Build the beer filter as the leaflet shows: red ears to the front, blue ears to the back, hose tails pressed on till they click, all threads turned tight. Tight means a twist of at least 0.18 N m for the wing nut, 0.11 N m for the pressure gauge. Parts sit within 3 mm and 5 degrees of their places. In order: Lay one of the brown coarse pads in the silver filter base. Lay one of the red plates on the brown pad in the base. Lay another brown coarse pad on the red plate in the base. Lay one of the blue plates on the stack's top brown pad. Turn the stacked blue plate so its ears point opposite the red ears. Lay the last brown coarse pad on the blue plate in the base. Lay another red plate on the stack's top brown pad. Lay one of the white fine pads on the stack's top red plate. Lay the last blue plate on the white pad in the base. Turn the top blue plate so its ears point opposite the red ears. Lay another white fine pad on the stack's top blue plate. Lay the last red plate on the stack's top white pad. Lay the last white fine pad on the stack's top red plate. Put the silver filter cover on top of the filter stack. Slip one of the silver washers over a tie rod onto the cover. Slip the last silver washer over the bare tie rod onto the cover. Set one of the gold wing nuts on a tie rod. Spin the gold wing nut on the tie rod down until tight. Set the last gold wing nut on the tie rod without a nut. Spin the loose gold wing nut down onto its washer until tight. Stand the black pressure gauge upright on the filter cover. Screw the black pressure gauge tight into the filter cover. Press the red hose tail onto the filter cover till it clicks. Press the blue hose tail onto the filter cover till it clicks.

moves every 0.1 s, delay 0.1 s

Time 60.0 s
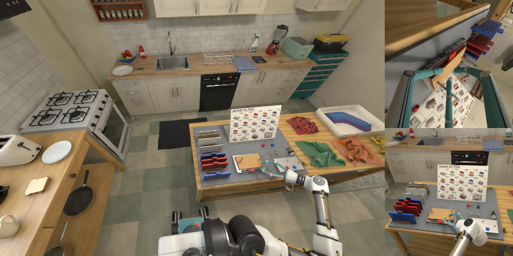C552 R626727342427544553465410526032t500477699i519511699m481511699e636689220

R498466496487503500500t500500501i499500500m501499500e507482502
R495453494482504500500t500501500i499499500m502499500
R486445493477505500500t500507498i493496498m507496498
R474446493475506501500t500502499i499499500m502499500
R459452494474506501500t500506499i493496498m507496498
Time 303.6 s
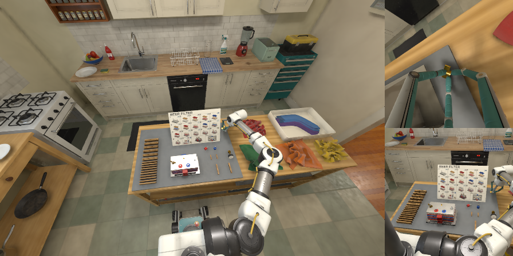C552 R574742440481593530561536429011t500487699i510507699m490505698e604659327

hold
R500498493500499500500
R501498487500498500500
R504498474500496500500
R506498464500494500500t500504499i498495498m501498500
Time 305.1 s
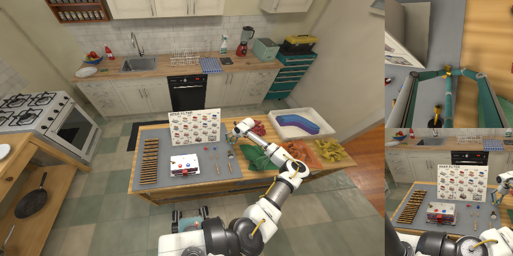C552 R580741404482597514596520481011t500487699i511507699m490505699e625656308

R496501483500470488500e498497502
R497502488500477491500
R498502492
R499501496500493497500t500503499i498496499
Rt500501500i499499500m500499500
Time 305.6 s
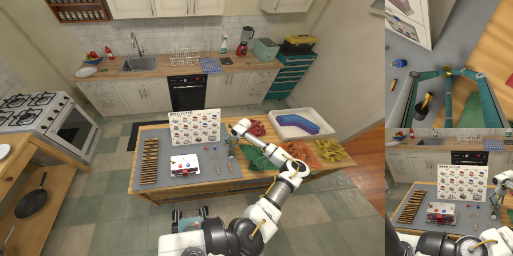C552 R580742399490599510599509510011t500487699i511507699m490505699e624655308

Rt500499500i501500500m499500500
Rt500498500i501501500m499501500
Rt500498500i502501500m498502500
Rt500498500i503501500m497502500
Rt500495500i505503500m494504500
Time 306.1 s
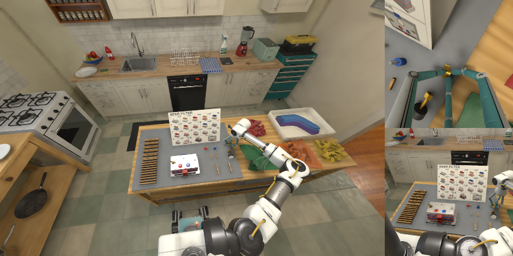C552 R580742399490599510599509511016t500484699i513508699m488506699e624655308

Rt500495500i505503500m494504501
Rt500496500i504502500m495503501
Rm497502501
Rt500499500
Rm499501500
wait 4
R499499499
hold
hold
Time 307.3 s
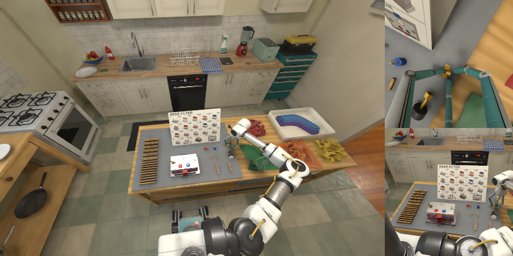C552 R580742399490599510599509511030t500479699i518511700m481511700e624655308

R499496499
R498492499501500498500t500502500i499499500m502499500
R496488499503498493500t500504499i495497498m506497498
R494485498505497486500t500506499i493495498m508496498
R490486497508494477500t500500501i500500501m500500501
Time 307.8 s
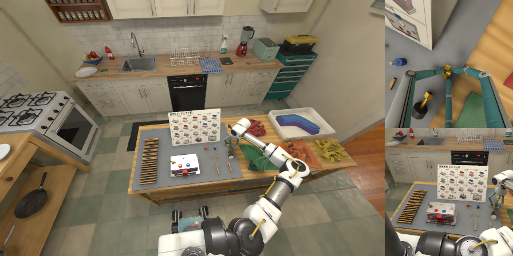C552 R580741399494599511599505512023t500481699i515509699m485509699e624654309

R487489496512493469500t500498501
R485492496513492468500i504502501m496502501e485498517
R486494496513493470500e485498516
R490495497510495479500
R494497498506497487500
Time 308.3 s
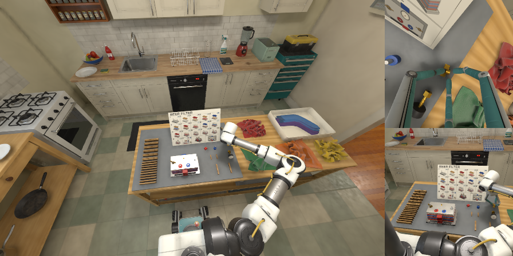C552 R578737399528592526592467518025t500481700i517509699m484510699e619653314

R497498499503498494500
hold
R499499499
hold
hold
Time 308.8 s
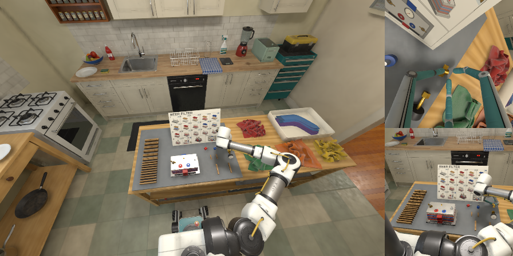C552 R578737400534589531589459519026t500480700i517509699m483510699e618654316

R499501498
R499503498500499500500
R499508498
R499512498500498500500
R500514498
R500513498
